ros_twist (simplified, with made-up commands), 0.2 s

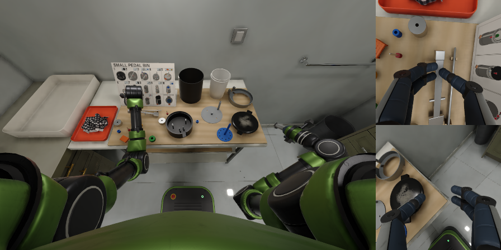R 424 -500 1002, 56 -26 -79, -63 -75 -20, 50, tips 0 -34 146, 12 33 147, -12 33 147. L 630 359 923, -7 40 -92, 100 2 -6, 2, tips 0 9 143, 12 -9 143, -12 -10 145. Base. Head 0 58. Camera 102 -1 1582, 53 0 -85, 0 -100 0

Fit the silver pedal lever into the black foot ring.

right_twist: {linear: {x: 0.000, y: 0.000, z: 0.000}, angular: {x: 0.00, y: 0.00, z: 0.00}}
right_gripper: {position: 0.050}
right_thumb: {thumb_x: 0.000, thumb_y: 0.000, thumb_z: 0.000}
right_index: {index_x: 0.000, index_y: 0.000, index_z: 0.000}
right_middle: {middle_x: 0.000, middle_y: 0.000, middle_z: 0.000}
left_twist: {linear: {x: 0.002, y: -0.067, z: 0.096}, angular: {x: 0.72, y: 0.00, z: 0.00}}
left_gripper: {position: 0.000}
left_thumb: {thumb_x: 0.000, thumb_y: -0.005, thumb_z: -0.005}
left_index: {index_x: 0.000, index_y: 0.005, index_z: -0.005}
left_middle: {middle_x: 0.000, middle_y: 0.000, middle_z: -0.005}
cmd_vel: {linear: {x: 0.000, y: 0.000}, angular: {z: 0.00}}
head: {pan: 0.00, tilt: 0.00}
